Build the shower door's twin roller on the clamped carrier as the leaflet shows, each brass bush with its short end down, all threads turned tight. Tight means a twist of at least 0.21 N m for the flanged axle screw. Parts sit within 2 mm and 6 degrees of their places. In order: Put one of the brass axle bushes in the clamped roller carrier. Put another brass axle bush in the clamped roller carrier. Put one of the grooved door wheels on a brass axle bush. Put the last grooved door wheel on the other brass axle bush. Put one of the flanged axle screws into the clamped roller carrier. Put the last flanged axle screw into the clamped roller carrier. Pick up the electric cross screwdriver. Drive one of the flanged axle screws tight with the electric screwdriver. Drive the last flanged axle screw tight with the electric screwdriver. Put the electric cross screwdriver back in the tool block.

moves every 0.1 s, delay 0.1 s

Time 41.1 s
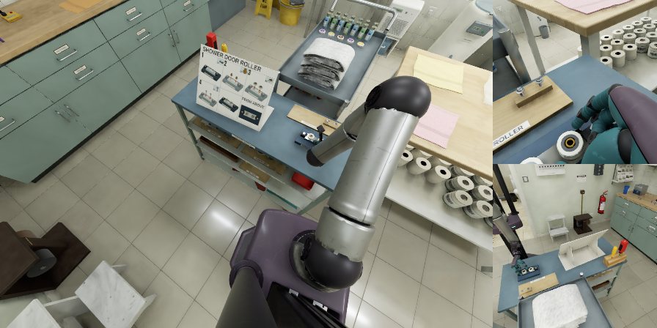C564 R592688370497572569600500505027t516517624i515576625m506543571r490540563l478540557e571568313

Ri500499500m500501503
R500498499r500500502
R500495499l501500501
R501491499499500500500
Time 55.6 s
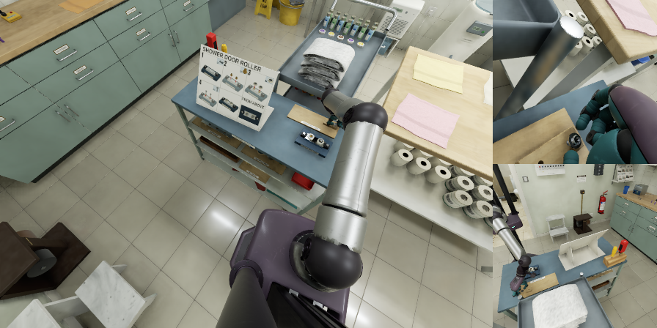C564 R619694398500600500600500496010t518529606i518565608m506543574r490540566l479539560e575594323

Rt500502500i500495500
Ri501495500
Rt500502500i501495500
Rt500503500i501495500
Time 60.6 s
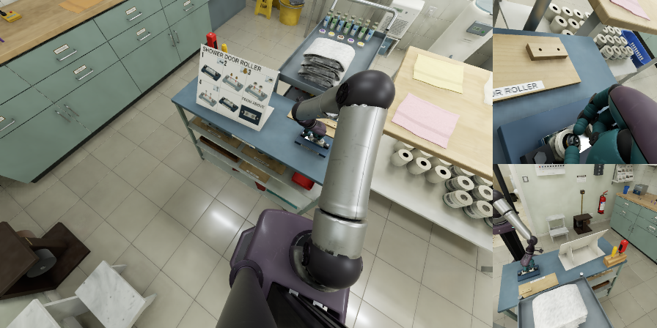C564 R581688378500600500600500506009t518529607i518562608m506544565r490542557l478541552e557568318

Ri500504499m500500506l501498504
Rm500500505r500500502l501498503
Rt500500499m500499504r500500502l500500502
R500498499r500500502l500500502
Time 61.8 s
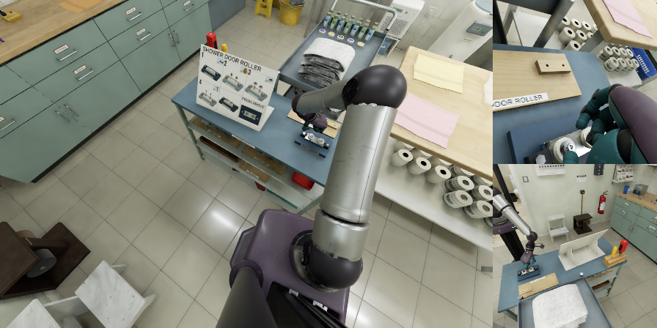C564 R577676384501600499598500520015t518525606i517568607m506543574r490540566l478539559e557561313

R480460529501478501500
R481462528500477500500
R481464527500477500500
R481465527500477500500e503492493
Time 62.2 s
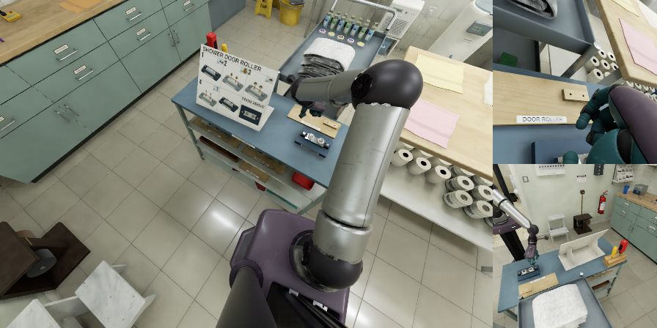C564 R571663394500600500589500545015t518525606i517568607m506543574r490540566l479539559e558556309

R481465527500477501500
R481465527500477501500
R481464527501477500500
R481463528501477500500
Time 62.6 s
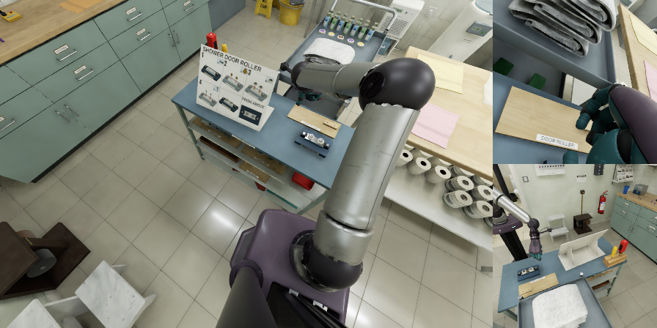C564 R564651404500600499574501568015t518525606i517568607m506543574r490540566l479539559e560555307

R479461529501476500500
R479461530500477501500
R480462529500479501500
R482465527500482501500
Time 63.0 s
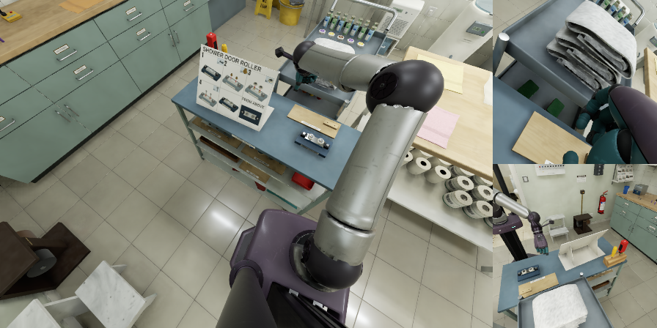C564 R557638415500600500552500585015t518525606i517568607m506543574r490540566l479539559e564557308

R485469522501486500500
R487476517501490500500
R492485510
R496492504
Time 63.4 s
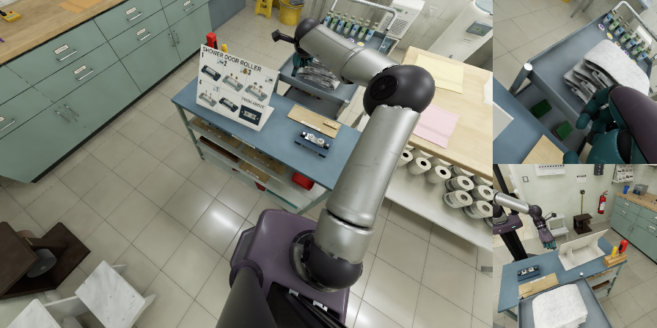C564 R552628423500600500538500593015t518525606i517568607m506543574r490540566l479539559e564561311

R500497500
hold
hold
hold
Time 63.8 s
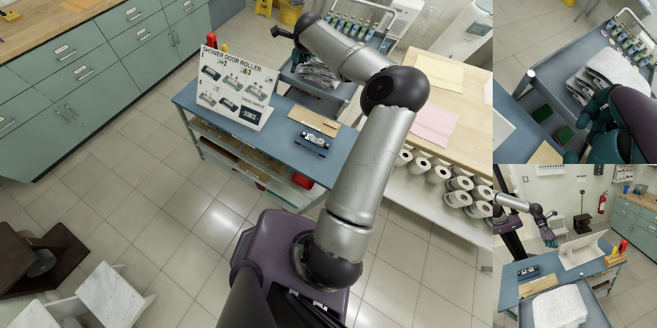C564 R552628424500600500537500593015t518525606i517568607m506543574r490540566l479539559e564561311

B500503500
B501509499
B503516497
R499500499500499500500 B504523496
B504530496
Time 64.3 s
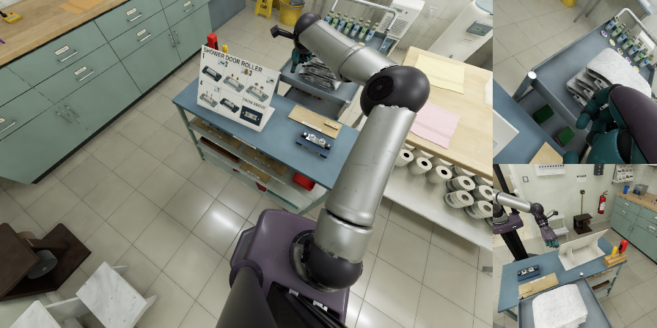C564 R552627424500600500537500593015t518525606i517568607m506543574r490540566l479539559e563561312

B505536495
B506542494
B507547493
B508553492
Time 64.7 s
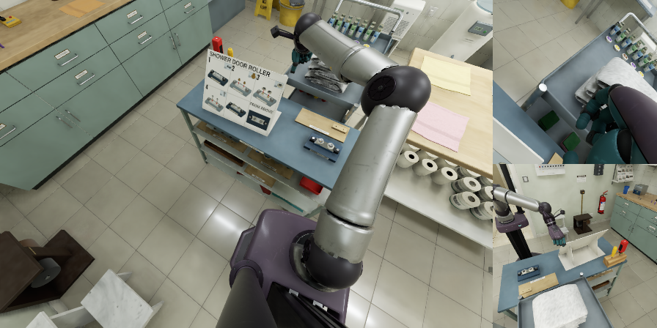C564 R552628424500600500536500593015t518525606i517568607m506543574r490540566l479539559e562561313

B509557491
B509561491
R500499499 B510564491
B510568490
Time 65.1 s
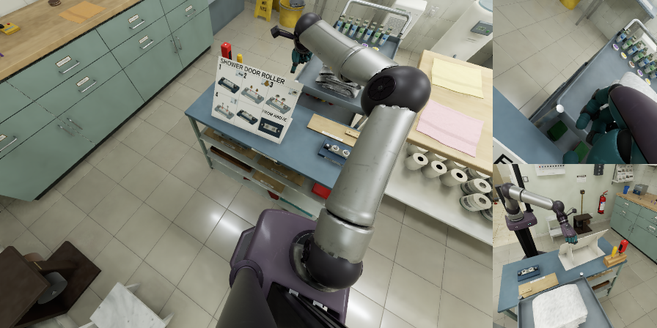C564 R552628424500600500536500593015t518525606i517568607m506543574r490540566l479539559e561561313

B511571489
B511572489
B511573489
B511574489
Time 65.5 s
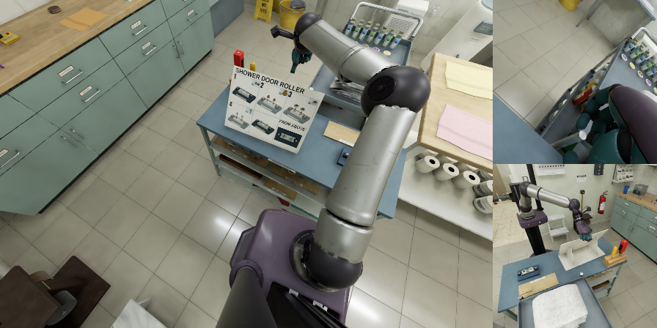C564 R552628424500600500536500593015t518525606i517568607m506543574r490540566l479539559e561561313

B511574489
B511573489
B511572489
B511570490
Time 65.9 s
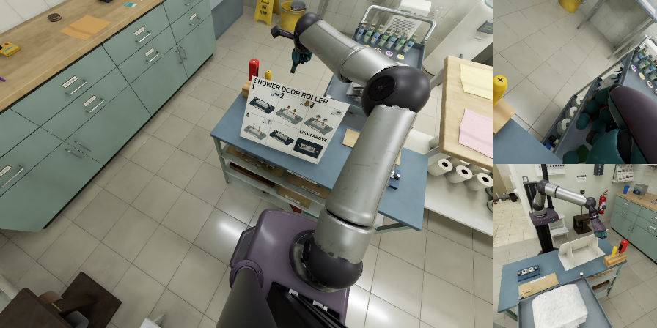C564 R552628424500600500536500593015t518525606i517568607m506543574r490540566l479539559e562561313

B510567490
B510564491
B509560491
B509556492
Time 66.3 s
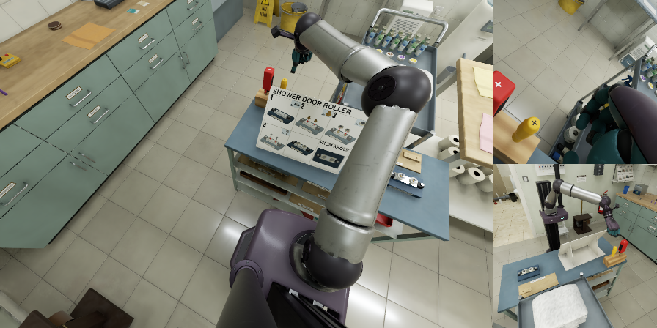C564 R552628424500600500536500593015t518525606i517568607m506543574r490540566l479539559e562561313

B508551492
B507546493
B506540494
B505534495
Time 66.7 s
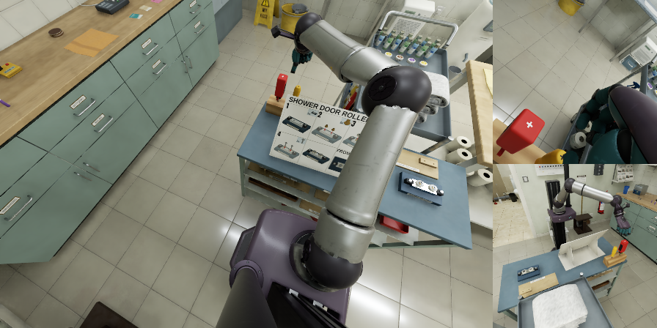C564 R552628424500600500536500593015t518525606i517568607m506543574r490540566l479539559e563561312

B504528496
B503522497
B502515498
B501508499
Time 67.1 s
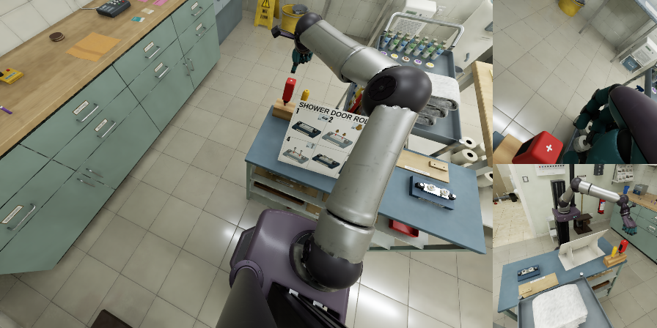C564 R552628424500600500536500593015t518525606i517568607m506543574r490540566l479539559e564561311

hold
hold
hold
hold
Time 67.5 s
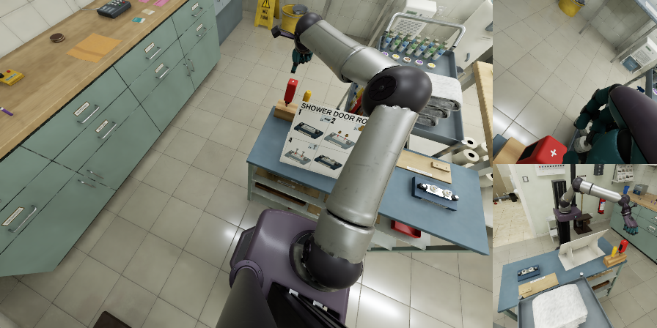C564 R552627424500600500536500593015t518525606i517568607m506543574r490540566l479539559e564561311

hold
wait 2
Ri500500501
Rt500498504i499504506m500500504r500500501
Rt500488514i499515515m499505522r500498512l501499504
